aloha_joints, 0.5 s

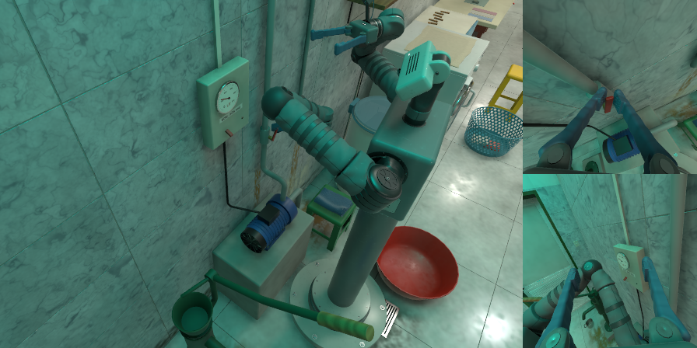R joints 86 43 -20 142 -126 87 30, 353 -59 1432, 58 81 -7, 80 -58 -12, 124. L joints 111 -5 -120 113 -160 91 58, 520 -110 981, 78 -11 -61, -50 -69 -52, 13. Camera 20 946 1919, 32 -61 -73, -86 -50 3
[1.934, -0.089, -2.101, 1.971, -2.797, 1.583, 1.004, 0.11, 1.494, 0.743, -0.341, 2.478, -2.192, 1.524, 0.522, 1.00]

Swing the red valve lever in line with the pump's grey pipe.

[1.951, -0.022, -2.092, 2.038, -2.810, 1.608, 1.419, 0.08, 1.500, 0.741, -0.344, 2.479, -2.195, 1.527, 0.526, 1.00]
